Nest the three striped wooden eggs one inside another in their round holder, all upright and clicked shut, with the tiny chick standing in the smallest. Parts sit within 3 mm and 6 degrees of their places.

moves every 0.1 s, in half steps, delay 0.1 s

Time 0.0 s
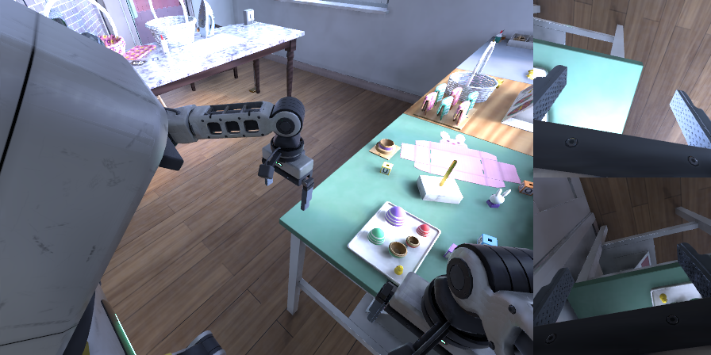C543 R549612274500600500429501571110e537536206 L507618357500600500429500571110e436574365

hold
B500500502
B501500508
B501500516
B502500524
R499500502 B502500532
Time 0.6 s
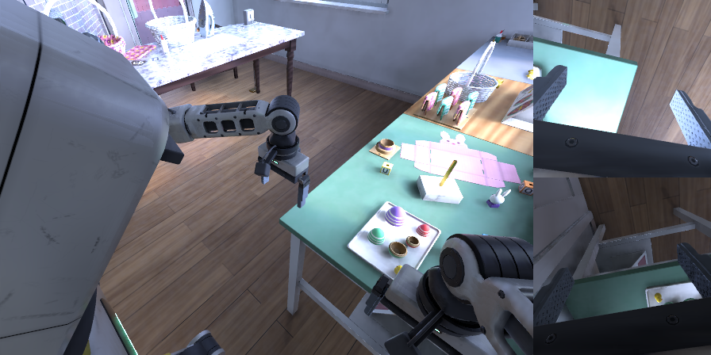C543 R548612279500600500426501568110e539536211 L503618361500600500426500568110e432574366

L499500502 B503500540
B504500547
B504500553
B504500559
L498500499 B505501565
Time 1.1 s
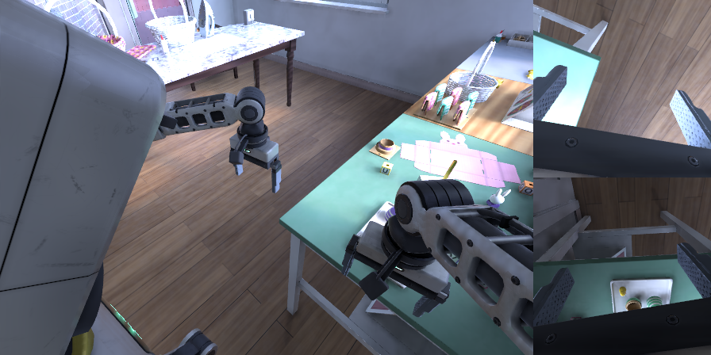C543 R542612301500600500415501553110e545535232 L483618372500600500415500553110e412574365

R499500502 B506501570
B506500574
B505500578
B506500581
L497500501 B506501583
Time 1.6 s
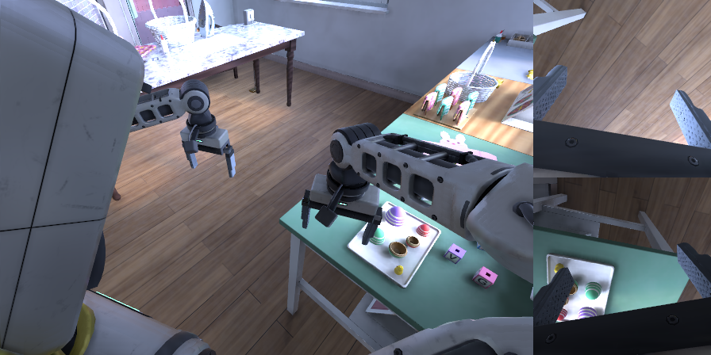C543 R526612331501600500404501528110e548535266 L449618383500600500404500528110e383574356

B506501584
B506501585
B507500585
B507500583
B506500581
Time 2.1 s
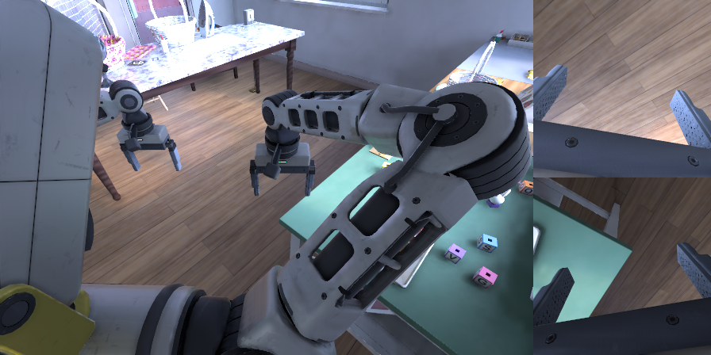C543 R498612358501600500400501497110e540535303 L409618384500600500400500497110e355574338

B505501579
B505501576
B506500572
B505500567
L502500501 B505500561
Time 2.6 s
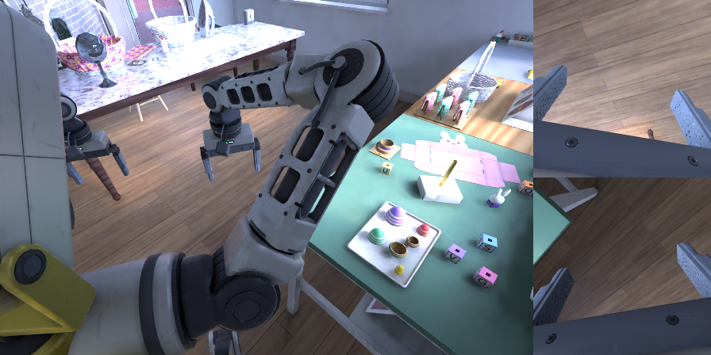C543 R468612374501600500405501470110e523535332 L375618374500600500405500469110e336574315

B504500555
B504500549
B503500542
B503500535
R503500499 L502500501 B502500527
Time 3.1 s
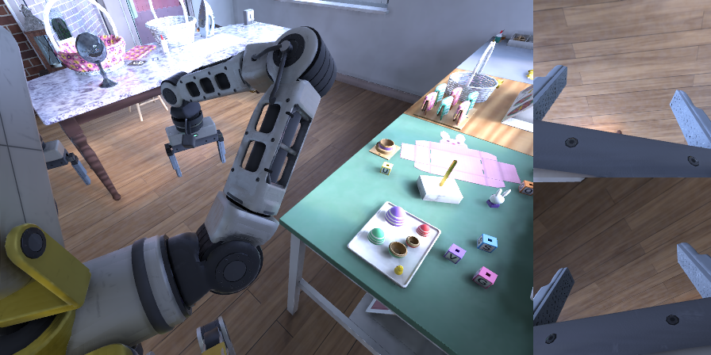C543 R448612379501600500411501454110e509535347 L356618364500600500411500453110e328574298

B501500519
B501500511
L502500501 B501500503
R502500501 L502500501 B505500495
B511500488
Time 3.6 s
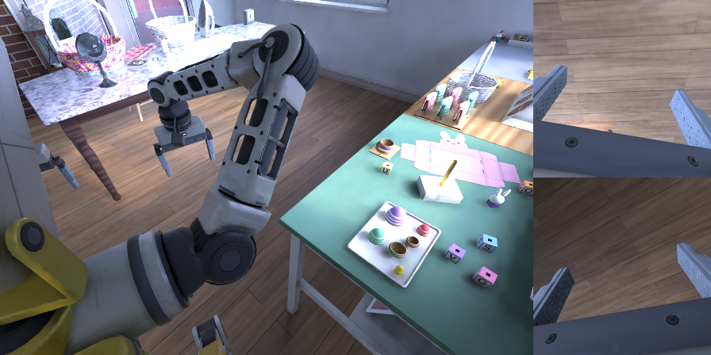C543 R444612380500600500413501451110e506536350 L353618362500600500413500451110e326574296

B518500482
B525500475
L502500501 B532499468
B538499462
B543498456
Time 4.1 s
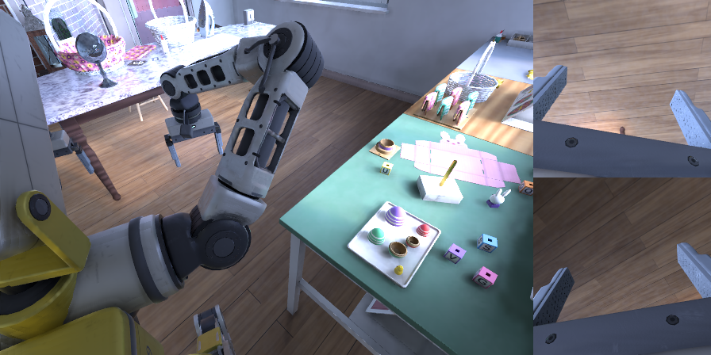C543 R449612392500600500408501460110e508536356 L357618383500600500409500460110e324574320

B548498451
R502500501 B553497446
L501502503 B558497441
B562496437
B565496433
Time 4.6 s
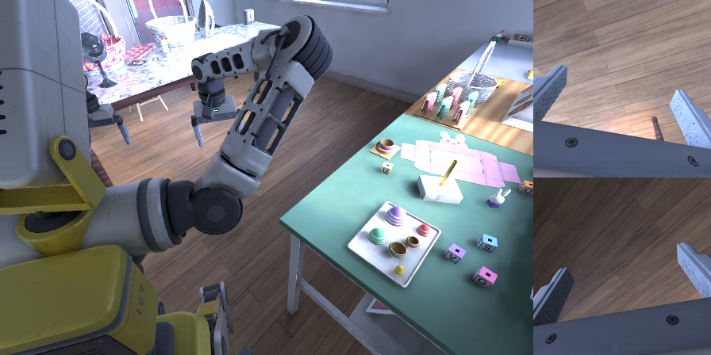C543 R464612413501600500402501479110e514536365 L372618423500600500402500479110e326574368

B568496430
R501500498 B570496428
B572495427
B574495425
R502502501 B574495424
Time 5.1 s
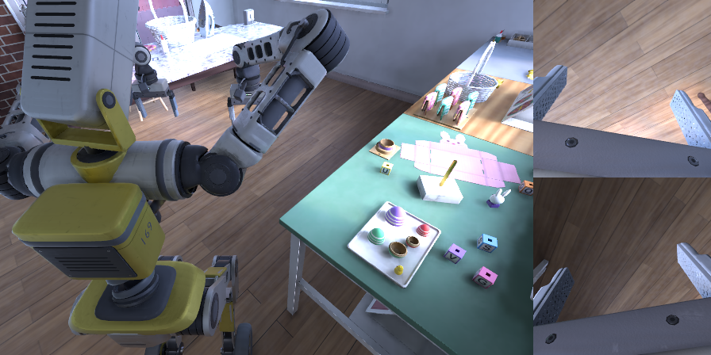C543 R488612435501600500400501506110e524536376 L402618470500600500400500506110e344574429

B574495424
B573495425
B572495427
B570495429
B568495431
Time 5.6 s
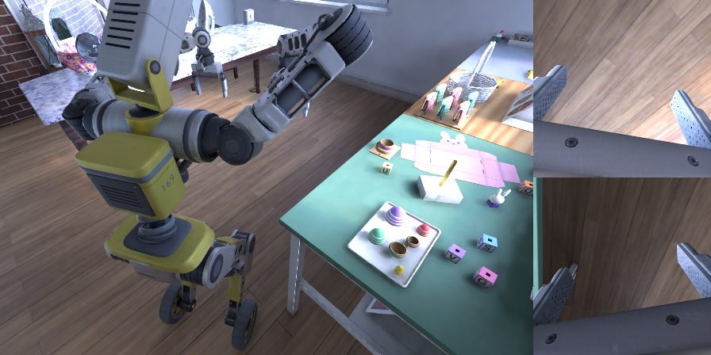C543 R519612451501600500406500533110e537536384 L446618508500600500406500533110e378574484

B564496434
B560497438
B556497442
B552497447
R500500500 B547498452
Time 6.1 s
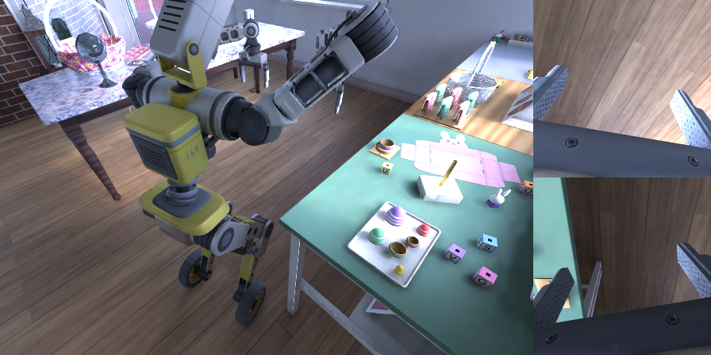C543 R547612457500600500416500553110e549536387 L488618529500600500415500553110e417574521

B542499458
B536499464
B529499470
L498498499 B523499476
B516500483
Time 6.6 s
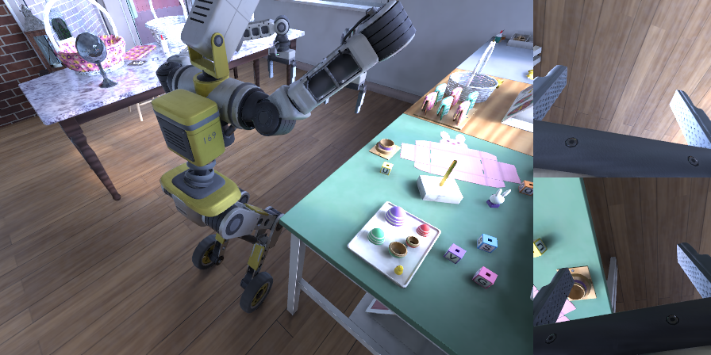C543 R563612457500600500423500564110e556536388 L513618536500600500423500564110e442574537

R499500502 L497500501 B510500490
L497500501
hold
hold
hold
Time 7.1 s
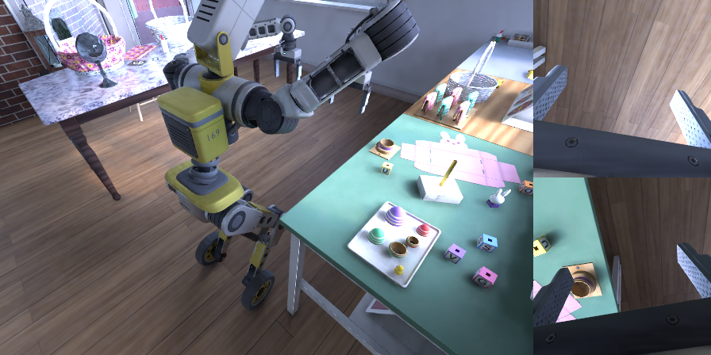C543 R565612457500600500424501565110e557536389 L517618537500600500424500565110e445574540

hold
R501500484500498500500e508516479
R504502464502496501492e517532454
R508504436502492501500e514540426
R511508412500490500489
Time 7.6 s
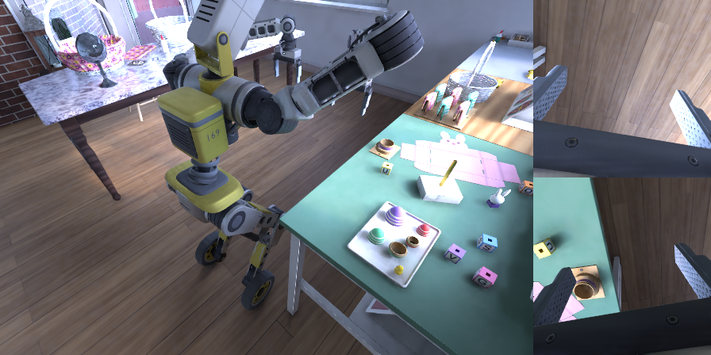C543 R566612450500600500422500563102e560541379 L517618537500600500424500565110e445574540

R511512398500490500500
R511516400499492502490
R508516424497494501500
R505512451497496501500
R502508463498496499500
